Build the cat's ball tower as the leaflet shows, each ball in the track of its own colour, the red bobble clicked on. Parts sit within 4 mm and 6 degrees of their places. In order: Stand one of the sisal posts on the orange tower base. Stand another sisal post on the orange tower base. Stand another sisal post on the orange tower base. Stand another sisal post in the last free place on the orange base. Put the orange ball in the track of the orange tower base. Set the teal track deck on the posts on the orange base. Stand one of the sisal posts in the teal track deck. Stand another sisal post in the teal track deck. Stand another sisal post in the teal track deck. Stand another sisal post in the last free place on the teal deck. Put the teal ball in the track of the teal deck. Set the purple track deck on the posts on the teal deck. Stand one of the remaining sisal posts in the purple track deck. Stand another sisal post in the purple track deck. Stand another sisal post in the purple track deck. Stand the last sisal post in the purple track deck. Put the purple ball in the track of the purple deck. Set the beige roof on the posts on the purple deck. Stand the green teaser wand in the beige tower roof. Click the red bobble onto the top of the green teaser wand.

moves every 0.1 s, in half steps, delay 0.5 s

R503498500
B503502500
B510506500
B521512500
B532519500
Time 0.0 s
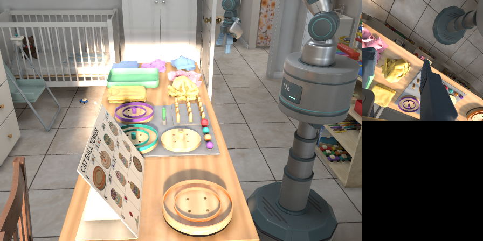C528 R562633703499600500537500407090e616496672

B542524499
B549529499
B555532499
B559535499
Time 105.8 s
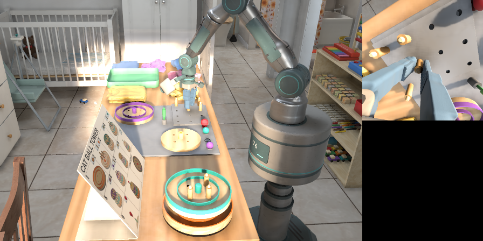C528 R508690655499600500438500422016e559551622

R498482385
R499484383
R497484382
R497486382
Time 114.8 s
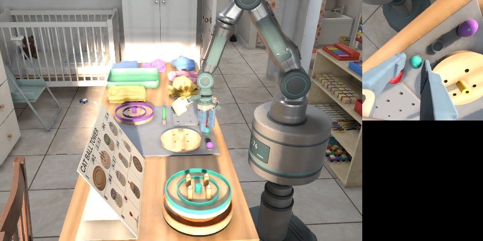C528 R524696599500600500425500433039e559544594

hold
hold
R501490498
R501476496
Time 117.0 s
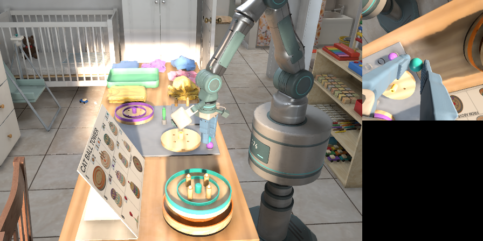C528 R521674536500600501443501418030e575537564

R495500398497490500500
R498518418
R499528446497496500500
R499528474
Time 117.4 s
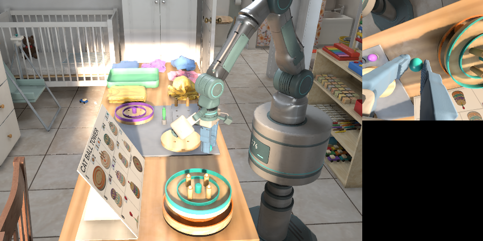C528 R520669512500600500450501413030e575541553

R499520494
hold
hold
R500498503
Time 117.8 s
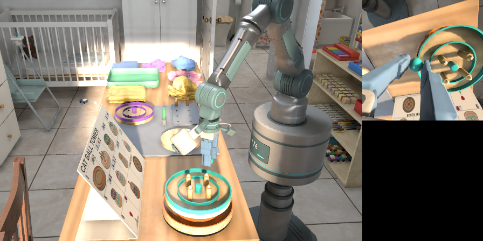C528 R519670493500600500455500411030e572548543

hold
hold
hold
R502500504
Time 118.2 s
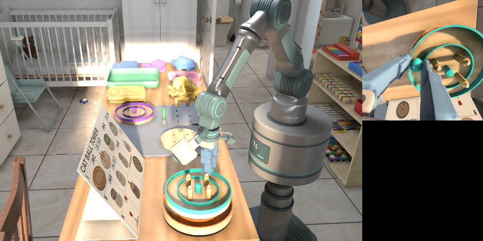C528 R518674490500600499456499410030e571549542

R502504504
R502508501
R502510501
R502510501
R502508504
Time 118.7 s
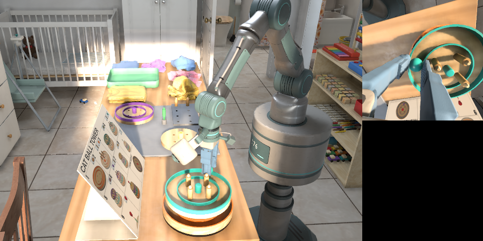C528 R518674491500600499456499410030e570549542

hold
hold
hold
R500498503500500500511
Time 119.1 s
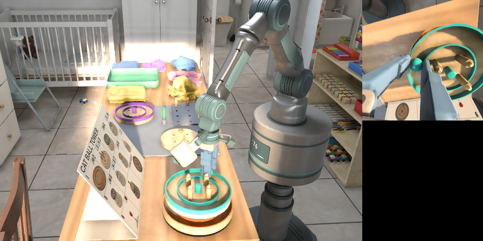C528 R518677490500600499456499410030e570550541

hold
hold
hold
R502494501
R500482500
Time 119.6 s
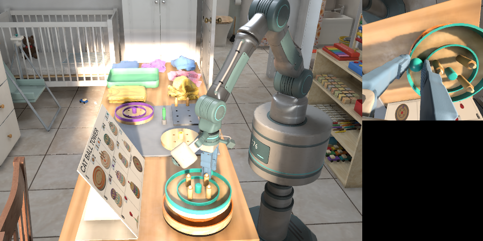C528 R518678491500600499456499410030e569550541

R498466503500500500495
R489450521
R475446546
R462458576
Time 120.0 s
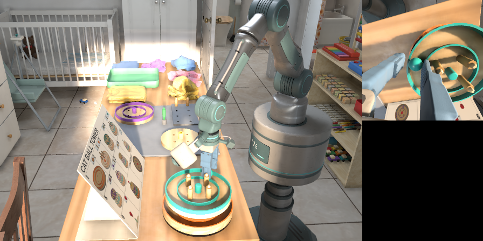C528 R518678491500600499456499410041e569550541

R452478592
R449492602500498500500
R448500604
R448504604
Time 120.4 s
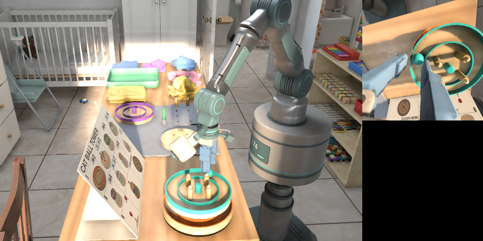C528 R516669494500600499456499410036e571547545

R448504604
R448504604503498500500
R448504604
R448506601
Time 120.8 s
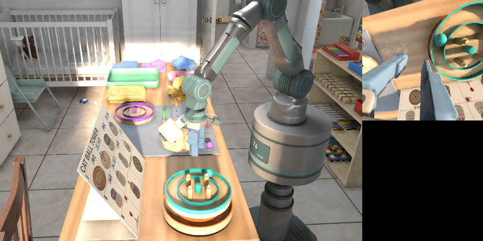C528 R507667511500600498457499410036e569544553

R448506601
R449506602
R449504602
R448504601502498501500
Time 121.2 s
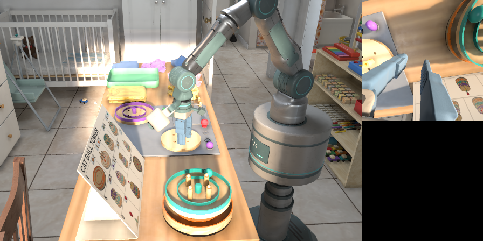C528 R495668535501600499458499409036e562544564

R448504601
R448504601
R449506602
R449506602
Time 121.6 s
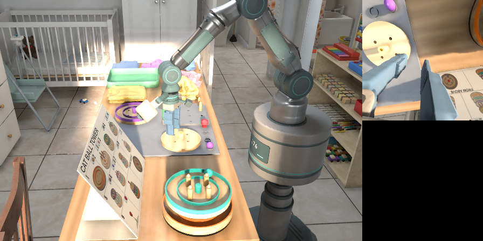C528 R484670555501600499458499409036e556547573

R451506601502498501500
R449504599
R449504599
R449504599
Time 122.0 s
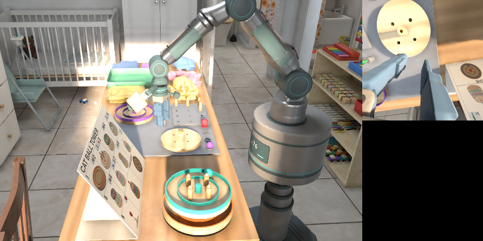C528 R473671576501600499458499409036e549551582

R449504599
R449504599
R449506599
R449508599502498501500
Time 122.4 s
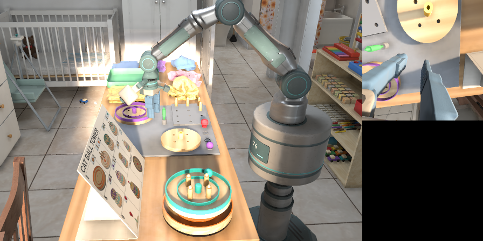C528 R462673597500600499459499409036e542558592

R450510598
R453516595
R456524587
R466536567
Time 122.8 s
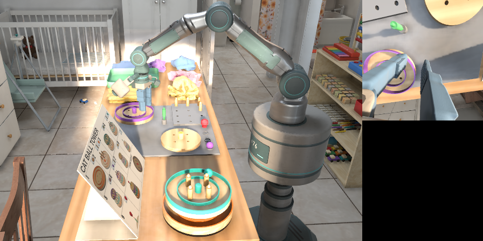C528 R452674618500600499459499409036e535568602

R478540546
R490534523
R500522507
R503510500
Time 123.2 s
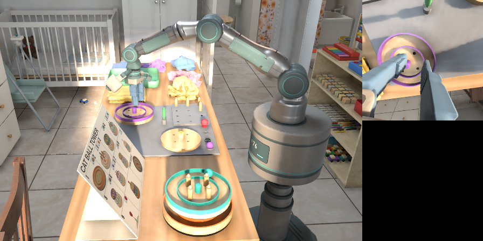C528 R443677635500600499460499408036e529579610

hold
hold
hold
R504500498
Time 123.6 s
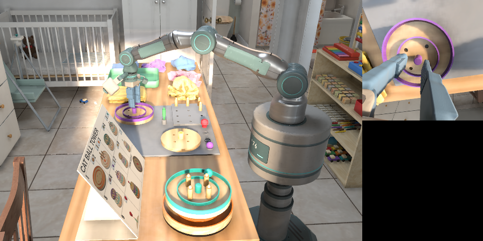C528 R438685644500600499460500408036e525592616

R504512498
R504526498500498500493
R503532500
R504526501
R506516502
R504506501500500503482
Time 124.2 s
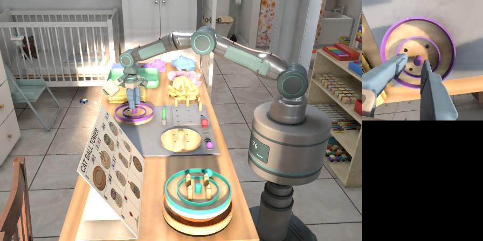C528 R438686644500600500460500408036e524593616

hold
hold
hold
R504498498501502498500
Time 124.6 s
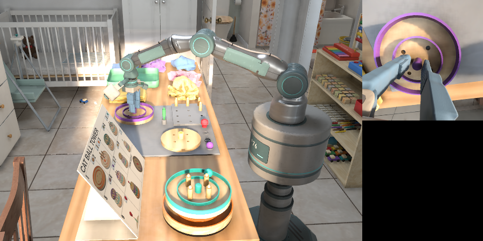C528 R438693644500600500461500408029e523596616

hold
hold
R503494500
R503482500
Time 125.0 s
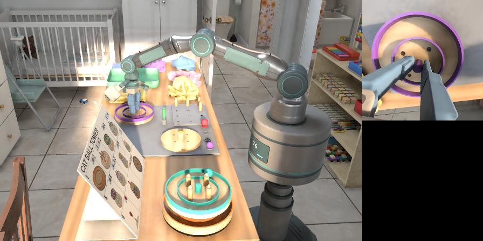C528 R438693644499600499461499408021e524595617

R503462500
R501432498
R505410494
R511400479
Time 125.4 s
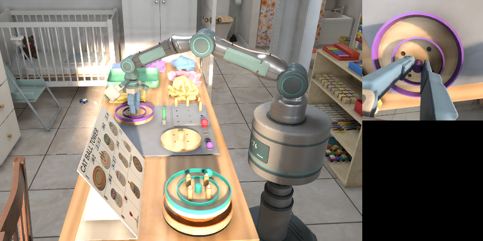C528 R438693644499600499461499408021e524596617

R521406456
R532428426
R542452406
R546472394
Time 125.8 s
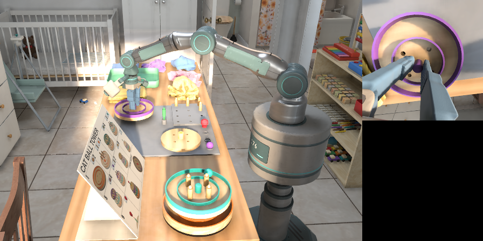C528 R438683644500600500461500408021e525590616

R546478394
R546482394
R547482395
R547484392
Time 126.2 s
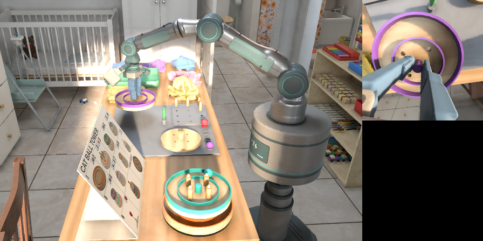C528 R444669631499600500461500408021e532574608

R547484392
R547484392499498502500
R546484394
R546484394
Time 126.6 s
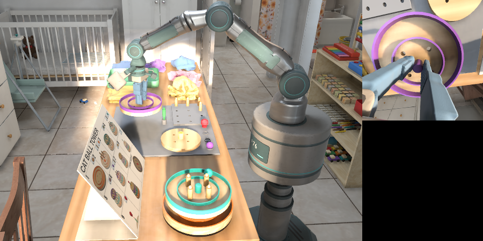C528 R453666609500600500460500408021e539562597

R546484394
R547484392
R547484392498500499500
R547484392
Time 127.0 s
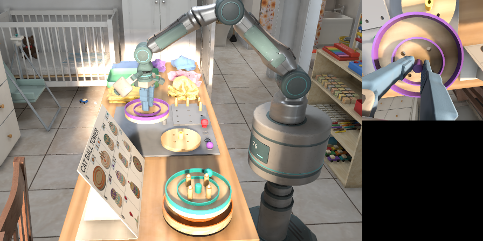C528 R462663588499600500461499408021e546554587

R546484394
R546484394
R546484394
R544484393
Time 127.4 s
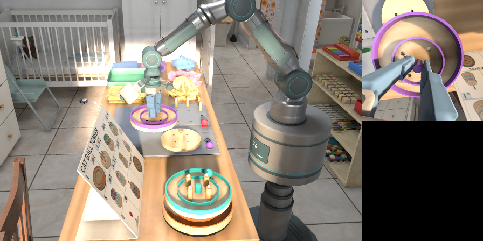C528 R469662569499600500461499408021e551550580

R546486394
R546486394
R546484394
R546484394
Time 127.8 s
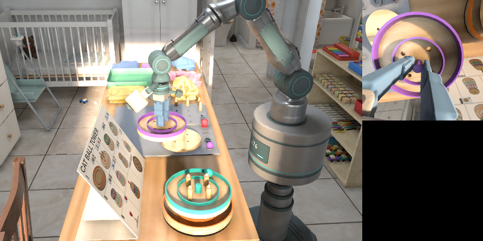C528 R479659544499600500461499408021e558546569

R545486396
R545486396
R545486396
R546486394
